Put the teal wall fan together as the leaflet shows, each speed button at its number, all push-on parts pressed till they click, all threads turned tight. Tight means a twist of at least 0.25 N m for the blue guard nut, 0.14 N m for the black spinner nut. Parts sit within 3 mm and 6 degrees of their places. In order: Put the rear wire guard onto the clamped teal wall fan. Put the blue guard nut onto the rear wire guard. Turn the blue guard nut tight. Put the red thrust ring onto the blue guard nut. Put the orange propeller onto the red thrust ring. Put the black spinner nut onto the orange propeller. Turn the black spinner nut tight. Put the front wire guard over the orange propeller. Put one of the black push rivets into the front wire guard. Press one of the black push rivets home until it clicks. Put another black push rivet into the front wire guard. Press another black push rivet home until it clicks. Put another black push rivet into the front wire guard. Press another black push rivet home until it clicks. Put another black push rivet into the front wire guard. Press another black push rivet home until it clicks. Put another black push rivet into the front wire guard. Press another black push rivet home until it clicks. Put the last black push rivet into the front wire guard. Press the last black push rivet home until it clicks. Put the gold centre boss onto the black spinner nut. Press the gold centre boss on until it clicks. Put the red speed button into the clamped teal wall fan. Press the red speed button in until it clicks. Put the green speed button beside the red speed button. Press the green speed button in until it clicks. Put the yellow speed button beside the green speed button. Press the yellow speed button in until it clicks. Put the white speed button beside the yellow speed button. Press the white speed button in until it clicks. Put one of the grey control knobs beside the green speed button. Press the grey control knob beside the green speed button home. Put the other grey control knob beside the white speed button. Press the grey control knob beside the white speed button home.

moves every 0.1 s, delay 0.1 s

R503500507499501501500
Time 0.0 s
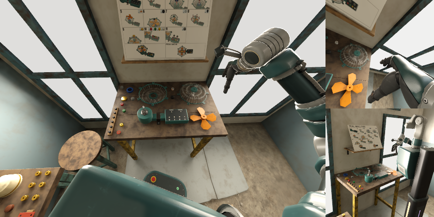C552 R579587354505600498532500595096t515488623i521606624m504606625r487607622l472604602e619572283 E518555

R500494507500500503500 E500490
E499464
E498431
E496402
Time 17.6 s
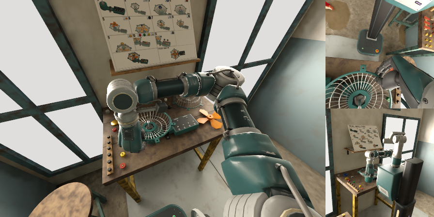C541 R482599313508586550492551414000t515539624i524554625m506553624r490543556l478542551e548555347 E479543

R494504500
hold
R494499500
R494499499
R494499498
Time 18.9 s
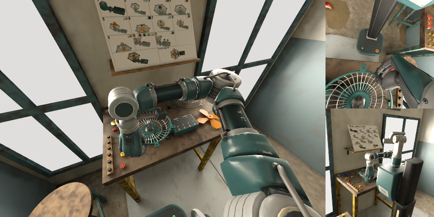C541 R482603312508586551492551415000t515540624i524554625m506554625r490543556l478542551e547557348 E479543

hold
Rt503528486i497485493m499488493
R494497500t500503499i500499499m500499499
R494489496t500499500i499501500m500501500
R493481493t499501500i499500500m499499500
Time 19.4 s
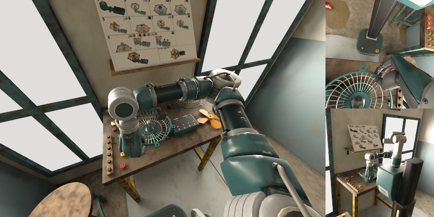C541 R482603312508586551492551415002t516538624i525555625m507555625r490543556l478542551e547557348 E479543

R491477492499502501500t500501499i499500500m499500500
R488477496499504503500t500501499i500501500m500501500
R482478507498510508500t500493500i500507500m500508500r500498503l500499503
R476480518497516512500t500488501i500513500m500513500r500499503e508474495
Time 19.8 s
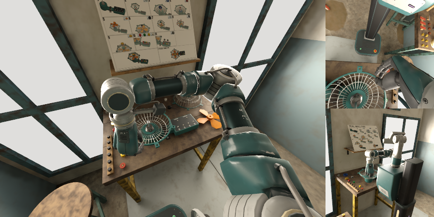C541 R479593310507587549484550415006t515536624i524557625m506557625r490542557l478541551e546552347 E479543

R470482528496521515500t500484501i500517500m500516500r500498506l501498506
R466486534496524517500t500483500i500518500m500517500r500500504l501499503
R464491537495526518500t500482500i500517500m500517500r500500504
R464495539495527517500t500484500i500515500m500516500r500500502l500500502
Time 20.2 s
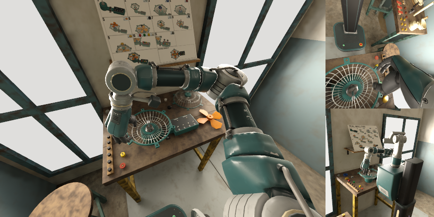C541 R468589323504590543448538424048t515516624i524579625m506579625r490541563l479539556e550554347 E479543

R465499540495528517500i500509500m500510500r500500502l500500503
R465504541496528516500r500500502l500500502e513493497
R466508541496528516500l500500502e512494497
R466510542495528515500r500499501
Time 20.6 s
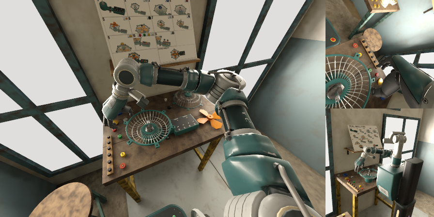C541 R456591338499593536416519450068t515506624i524588625m506588625r490541565l478539559e550558347 E479543

R467513544495528515500
R469517547495529514500l501500500
R472521548494530514500
R474523548494531514500
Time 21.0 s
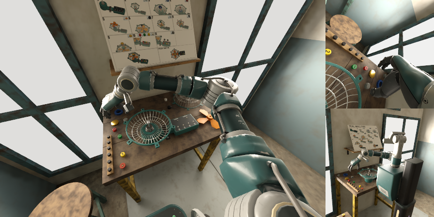C541 R446596351495595532402502480068t515505624i524588625m506588625r490540566l479539560e548563347 E479543

R475526549493532513500
R477527551493533512500
R479528553491533509500
R482528556489534506500
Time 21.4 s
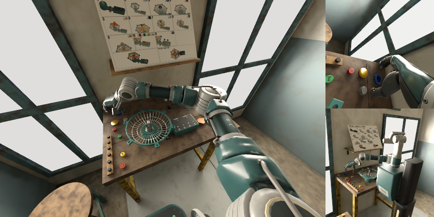C541 R436606365490596525404484522068t515505624i524588625m506588625r490540566l479539560e542572347 E479543

R486527560486534503500e485500501
R490526564485535500500e483494501
R496524564485533496500
R502522562487530494500
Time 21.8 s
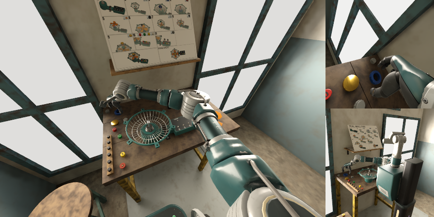C541 R430615380494599510421489561068t515505624i524588625m506588625r490540566l479539560e529576347 E479543

R508519556490525494500
R513517550493520496500
R516513544
R517511540498511497500
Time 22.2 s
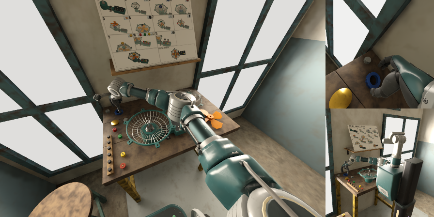C541 R427619387499600500434500576068t515505624i524588625m506588625r490540566l479539560e515577344 E479543

hold
hold
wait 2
R517510536
R517511535
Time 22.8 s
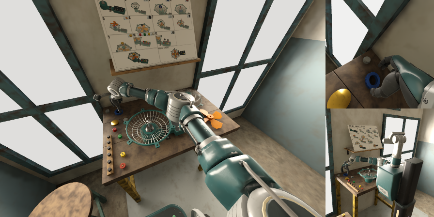C541 R427619387500600500434500576068t515505624i524588625m506588625r490540566l479539560e515577344 E479543

hold
hold
hold
R517511535
R517514533498509498500
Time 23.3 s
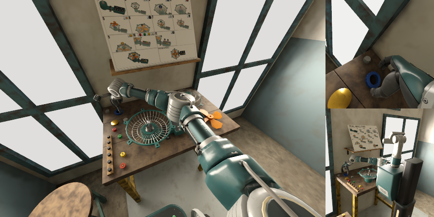C541 R428620387500600500435500576068t515505624i524588625m506588625r490540566l479539560e515577344 E479543

R518518532497508497500
R517520531t500503500i500497500m500497500
R516519532t500505500i500494500m500495500
R516516534t500505500m500495500
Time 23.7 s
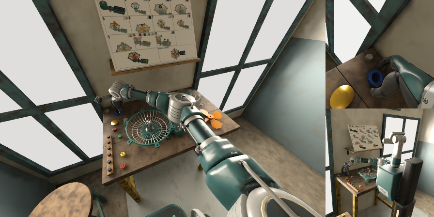C541 R428623386501600499434501575067t515506624i524587625m506588625r490540566l479539560e516579344 E479543

Rt500505500i500495500m500495500
Rt500504500i500495500m500495500
R515510534t499504500i500495500m500495500
Rt499504500i500495500m500495500
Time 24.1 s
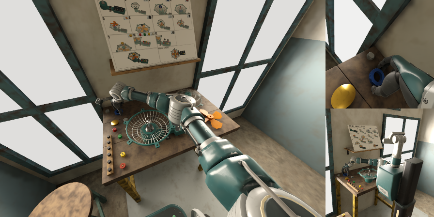C541 R429625385501600499434501575054t516512624i524580625m506581625r490540566l479539560e516580344 E479543

Rt500504500i500495500m500495500
Rt500499500i499500500m500495500
R515509535m500495500
Rt501508499i499496499m500498499
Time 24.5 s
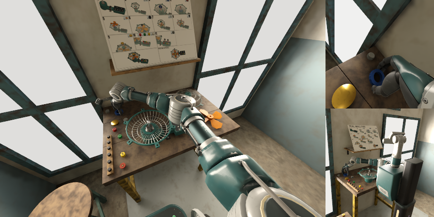C541 R428625385501600499434501575048t515513625i524577625m506575625r490540566l479539560e516580344 E479543

Rt501519498i500491499m500496499r500500497l500500497
Rt502525496i500489499m500493498
R515508535m500491497r500500497
R515502534498508498500i498487498m500488497r500500497l501501498
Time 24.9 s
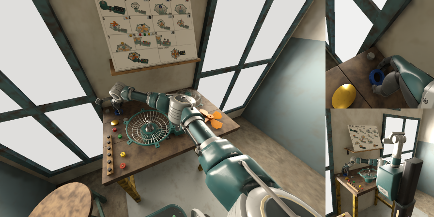C541 R428625385501600499434501575046t515516624i524577625m506575625r490540563l479539557e516580344 E479543

R515495531499507498500l501501498
R517493522501502500500t501522496r500500497l501501498
R519494511503496501500m499489497r500500497l500500498e557485510
R523491498504487503500e569486509
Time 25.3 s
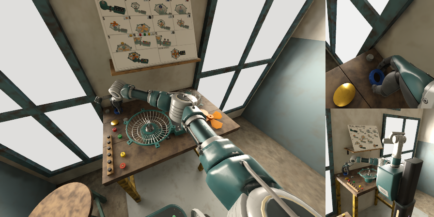C541 R429621384500600501431499572045t515515625i524576626m506575625r490540560l479540555e519578345 E479543

R525485488506480503500r500501498l500500498e571482507
R527479481506475501500
R526473479506472500500
R525469479504470498500r499501499l500501499
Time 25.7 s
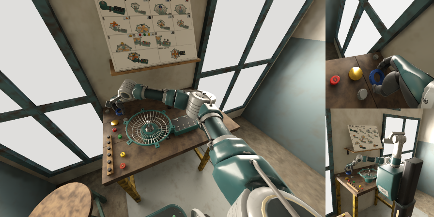C541 R437613374493599509413490549045t515515625i523576626m506575625r490541558l479540552e537576347 E479543

R525468480502469496500
R525468481501468495500
R526468482500467495500r500501499l500501499
R527470482499467494500e532474495
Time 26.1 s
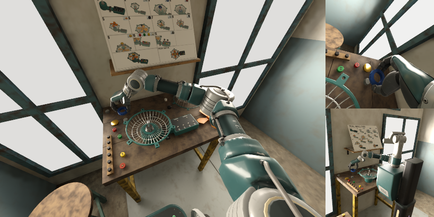C541 R448600362492599512401491506045t515515625i523576626m506575625r490542557l478541552e549572347 E479543

R528473483499466494500e529474495
R530478483498466494500
R531481483498465495500
R532485484498464495500
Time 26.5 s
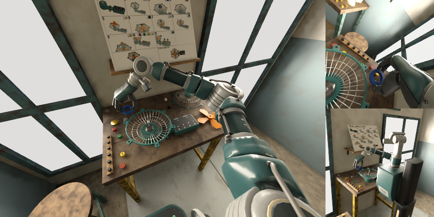C541 R461589351494599509409498459045t515515625i523576626m506575625r490542556l478542551e554567346 E479543

R533489485497464495500
R533493486496464496500e524487494
R531497488496465496500
R525503491496469497500
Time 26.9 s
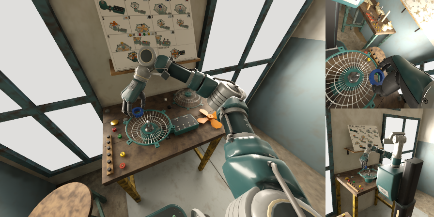C541 R475585342497600504441501420045t515515625i523576626m506575625r490542556l478542551e555567346 E479543

R518511495497476498500
R509518501497486499500
R502523506498495499500
R497526509
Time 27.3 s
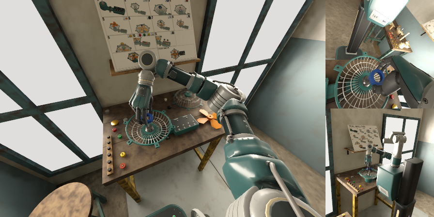C541 R485590336499600500473500404045t515515625i523576626m506575625r490542556l478542551e556570346 E479543

R496524510
R496515511
R496506511
hold
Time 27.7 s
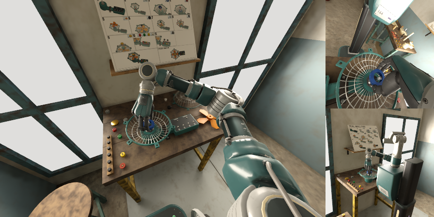C541 R485599336500600500475500403045t515515625i523576626m506575625r490542556l478542551e556574345 E479543

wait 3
R497500512
R497499513
hold
R497500512
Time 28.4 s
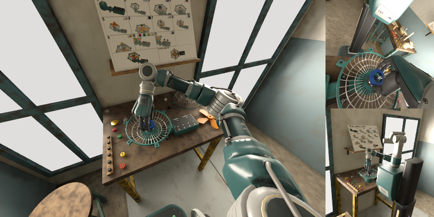C541 R485599336500600500475500403045t515515625i523576626m506575625r490542556l478542551e556574345 E479543

hold
R497500511
R496500511
R496502512e526487494
R496504513e525489494
R497505513
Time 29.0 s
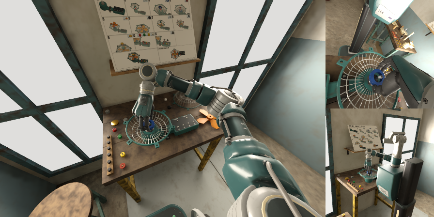C541 R485599337500600500475500403045t515515625i523576626m506575625r490542556l478542551e557574345 E479543

R496505513
hold
hold
hold
R497503511
